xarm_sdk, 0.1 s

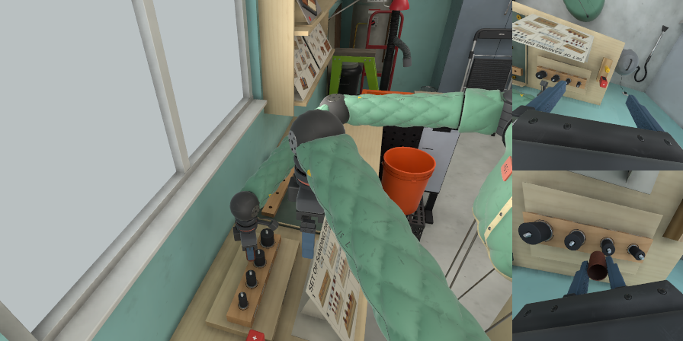R 837 106 206, 0 -1 -100, -37 93 -1, 30. L 619 318 583, 0 0 -100, 0 100 0, 110. Base. Camera 581 770 1058, 25 -77 -59, -96 -26 -6
right.set_servo_cartesian([837.0, 105.8, 206.0, -179.6, -0.1, -158.5])
right.set_gripper_position(231)
left.set_servo_cartesian([619.4, 318.2, 583.3, 180.0, -0.2, -179.9])
left.set_gripper_position(850)
base.move(0.0, 0.0, 0.0)

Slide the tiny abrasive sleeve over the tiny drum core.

right.set_servo_cartesian([838.1, 157.7, 203.9, -179.8, -0.1, -156.7])
right.set_gripper_position(187)
left.set_servo_cartesian([619.3, 317.8, 583.5, 179.9, -0.1, -180.0])
